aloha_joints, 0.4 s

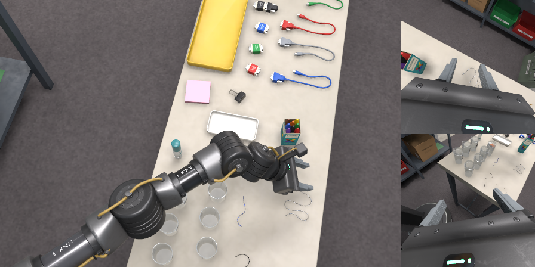R joints 64 45 -46 134 -67 -1 -105, 436 -95 1052, 17 78 -60, 96 -1 27, 110. L joints 86 10 -66 19 -52 -4 -119, 861 194 1002, 63 -33 -70, -47 -88 0, 52. Torso joints 727. Camera 455 9 2143, 19 35 -92, 85 -53 -3
[1.501, 0.170, -1.149, 0.330, -0.901, -0.071, -2.084, 0.47, 1.113, 0.789, -0.806, 2.344, -1.171, -0.019, -1.829, 1.00, 0.727]

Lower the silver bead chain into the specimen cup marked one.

[1.503, 0.173, -1.152, 0.335, -0.903, -0.071, -2.080, 0.47, 1.119, 0.789, -0.806, 2.342, -1.172, -0.015, -1.826, 1.00, 0.686]
